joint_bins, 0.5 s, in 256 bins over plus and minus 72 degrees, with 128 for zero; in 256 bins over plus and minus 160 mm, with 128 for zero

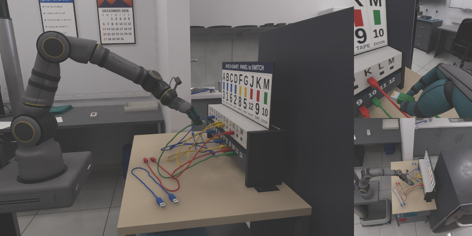R joints 10 15 23 105 111 -41 -37, 589 10 190, 59 19 -79, 30 -95 0, 3, tips 13 29 104, 13 50 105, 6 38 53. Torso joints 483. Base. Camera 433 -774 394, 10 97 -23, 99 -11 -3

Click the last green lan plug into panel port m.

124 163 121 86 127 110 127 0 128 128 128 128 128 128 128 128 128 128 128 128 128
